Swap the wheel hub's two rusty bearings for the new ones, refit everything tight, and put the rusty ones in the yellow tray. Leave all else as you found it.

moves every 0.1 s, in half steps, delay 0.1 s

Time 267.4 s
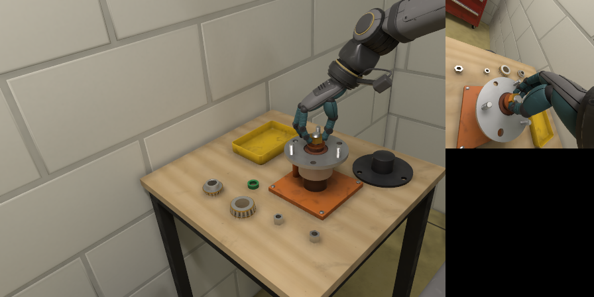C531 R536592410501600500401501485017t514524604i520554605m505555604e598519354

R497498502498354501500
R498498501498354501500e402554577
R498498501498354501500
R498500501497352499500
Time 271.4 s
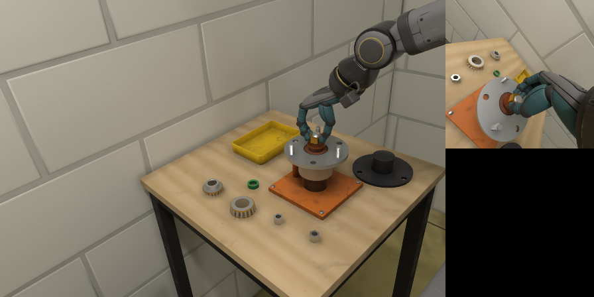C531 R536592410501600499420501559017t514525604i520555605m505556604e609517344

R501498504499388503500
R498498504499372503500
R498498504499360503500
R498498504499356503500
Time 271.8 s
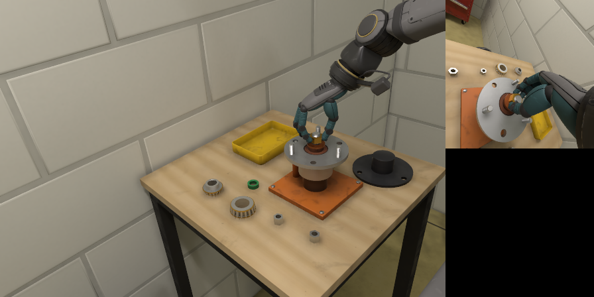C531 R536592410501600500400501495017t514525604i520554605m504555605e600518352

R498498504499354503500t498516495i499494498
R498498504498354501500
R497498502498354501500e409558576
R497498502498354501500
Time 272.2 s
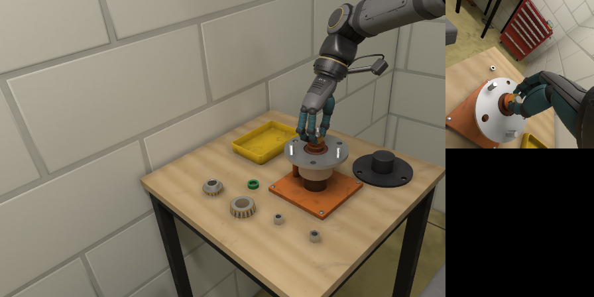C531 R536592411500600501437501423017t515525604i520554605m505555605e585525365

R496498501497354499500t496516494
R496498501497358499500
R496498501497392499500
hold
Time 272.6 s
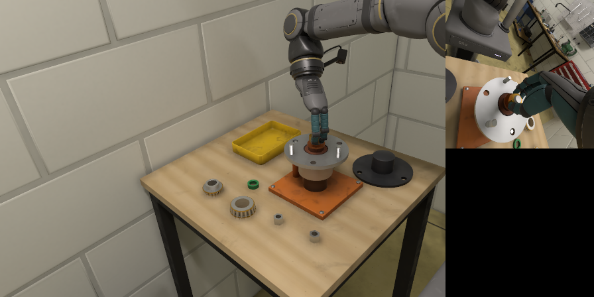C531 R536592411500600500510500401017t514525604i520554605m505555605e574534373

R496498498500476500500
hold
Rt495515495m501492497
hold
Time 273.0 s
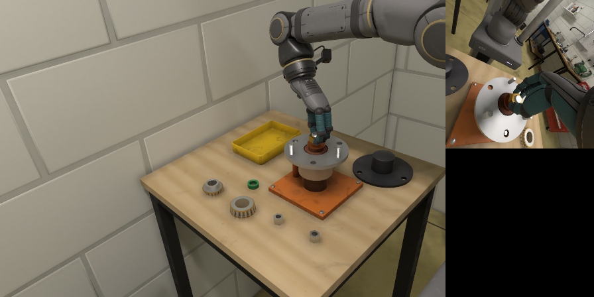C531 R536592411500600500521500402017t514525604i520554605m505555605e573535373

R500500500
hold
hold
hold
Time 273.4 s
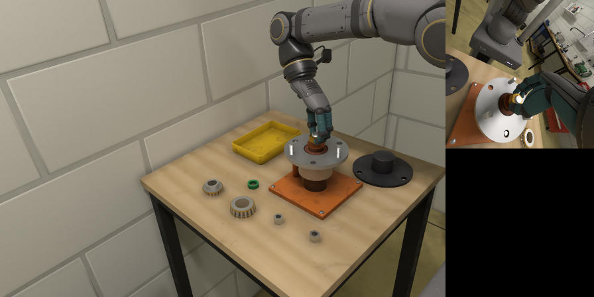C531 R536592411500600500521500402017t512525604i520554604m506556605e573535373

hold
R500500500i499495499m499491496
hold
hold
hold
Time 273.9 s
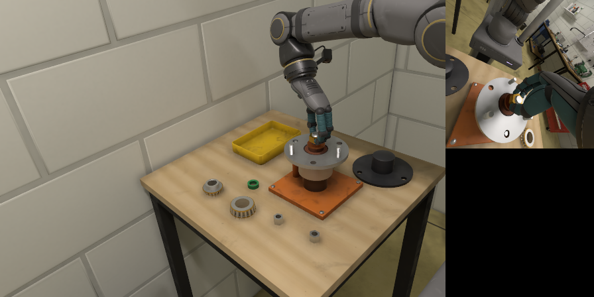C531 R536592411500600500521500402017t511525604i520553605m505556605e573535373

R496498498t499509497i499497499m500494498
R493498497500508500500t500502500i500499500m500499500
R493498497500546500500t500499500i500501500m500501500
R494498499500590500500t500499500i500502500m500502500
R497498499500626500500t499499500i500502500m500502500
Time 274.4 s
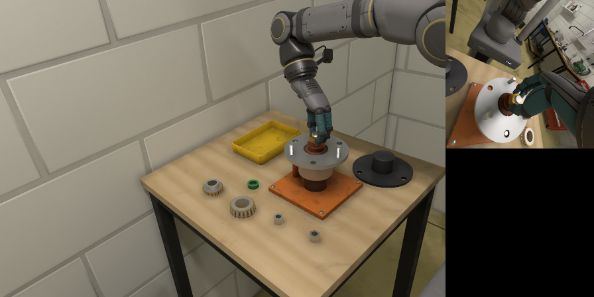C531 R536592411500600501501501400021t512523604i521556605m505557605e575533373

R499498498499642498500t499498500i499502500m500503500
R500498500499646498500t500494500i499505500m500505500
R502498499498646501500t501493500m500504500
R501498502500644500500t502494500
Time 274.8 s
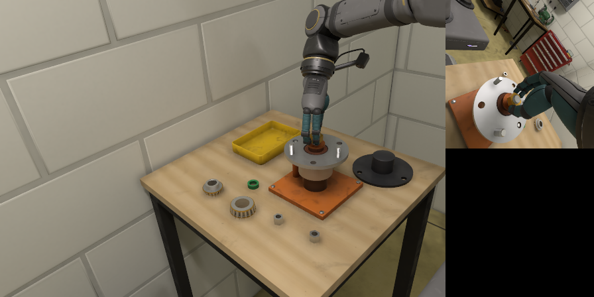C531 R535592411501600501435501424028t511519604i520559605m505561605e587524364

R503498501500644500500t501497500i500502500
R501500502500644500500t501500500
R503500501500642500500
R501500502501634502500
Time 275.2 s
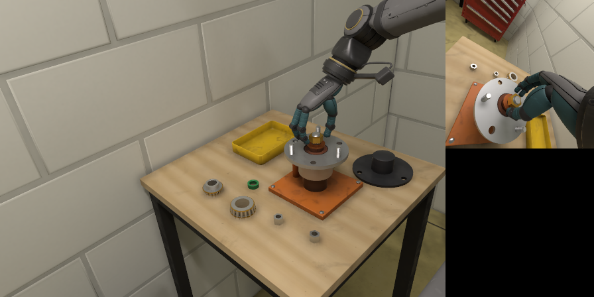C531 R536592410502600499400502507034t513515604i520562605m505562605e602518351

R499498503501620502500
R498496504502606503500
R497496502502594503500
R497498502501592502500
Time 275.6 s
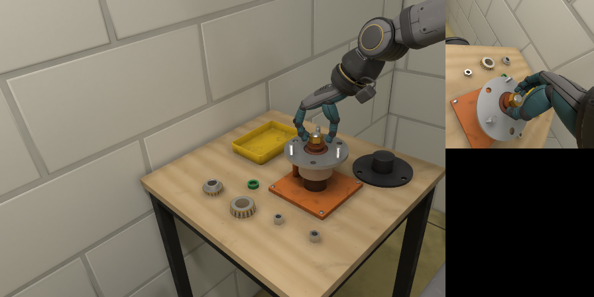C531 R536592410501600499421501561034t513516604i520562605m505562605e609517344

R497498502500594500500
R499500503500606500500
R501498504502618499500t500501500i500499500m500499500
R501498504503596501500t500507500i500493500m500494500
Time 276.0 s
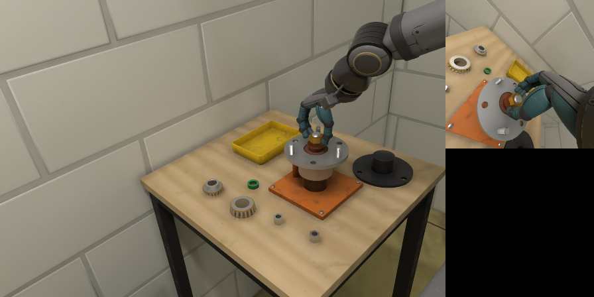C531 R536592410501600498464502593034t513516604i520562605m505562605e605517343

R499496506504560502500t500512500i500488500m500489500
Rt500502500i500499500m500499500
R501500502500504500500t500506499i500498499m500498499
R501500502500466500500t501511497i499496498m500497498
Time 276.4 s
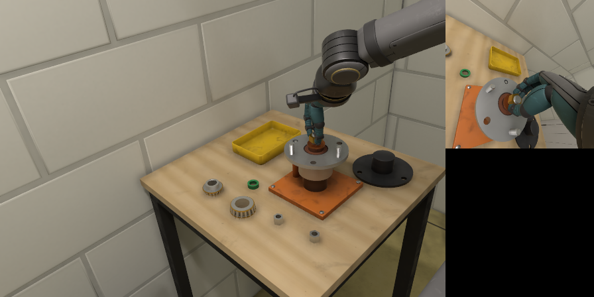C531 R536591411500600500498500600022t513522605i520557606m505557605e602517346

R501502502499422498500t502517494i499492497m500493497
R501498502500394500500t501515495i499493498
R502498503501390502500t501516495i499492498m500492498
R501496504502398503500t500515496
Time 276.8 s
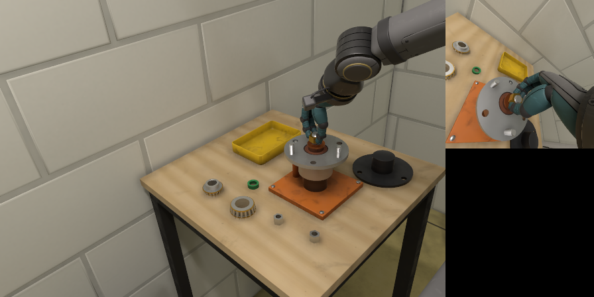C531 R536592410501600499459501591017t514526603i520555604m505556604e607517342

R501498504501408502500
R501498504501428502500
hold
R499496503
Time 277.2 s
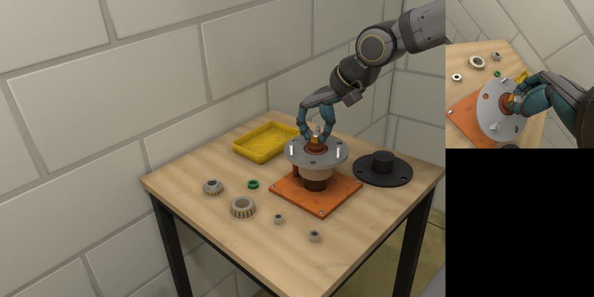C531 R536591410500600500419500559017t514525604i520554605m506555605e609517344

R499492503
R499490503
Rt499516494i499494498
hold
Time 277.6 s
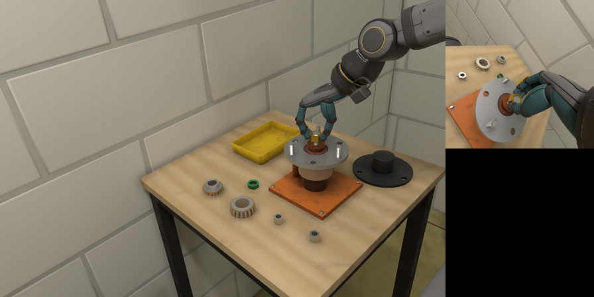C531 R536590410500600500418500557017t514525604i520554605m506555605e609517344

hold
R499498503
R499486503t500515495i499495499
R501470504t500514496
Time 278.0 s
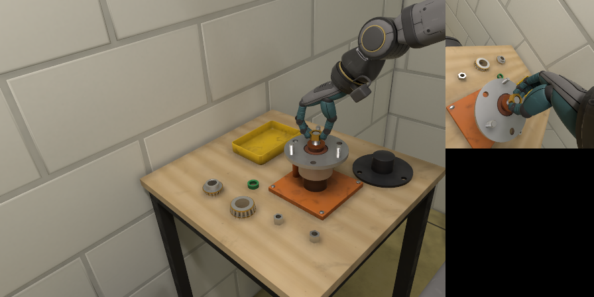C531 R536590410500600500418500557017t513525604i520554604m506555605e609517344

R500454514500496500500i499496499m499493497
R502450528500494500500t499513496
R504470560500490500500t499510497i499497499m500494498
R507496589500490500500t499507498i500498499m500495498
